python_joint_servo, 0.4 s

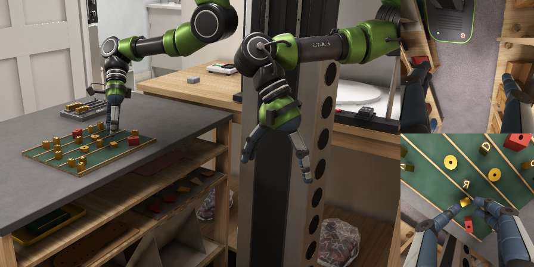R joints 75 -20 98 34 -100 46, 207 -408 65, 11 -8 -99, -57 -82 0, 24, tips 0 -21 146, 12 20 147, -12 20 146. L joints -35 -32 118 -34 -109 -60, 224 190 139, 0 0 -100, 0 100 0, 126, tips 0 75 145, 12 -74 147, -12 -74 147. Torso joints 838. Base. Camera 955 643 533, -69 -63 -36, -68 74 0
right.servo_j([1.305, -0.346, 1.710, 0.600, -1.742, 0.810])
right.gripper.move(0.024)
right.move_thumb(0.000, -0.021, 0.146)
right.move_index(0.012, 0.020, 0.147)
right.move_middle(-0.012, 0.020, 0.146)
left.servo_j([-0.617, -0.552, 2.062, -0.587, -1.897, -1.039])
left.gripper.move(0.126)
left.move_thumb(0.000, 0.075, 0.145)
left.move_index(0.012, -0.074, 0.147)
left.move_middle(-0.012, -0.074, 0.147)
torso.move(0.838)
base.move(0.000, 0.000, 0.000)

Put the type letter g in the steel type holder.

right.servo_j([1.072, -0.275, 1.679, 0.177, -1.983, 0.180])
right.move_middle(-0.012, 0.020, 0.147)
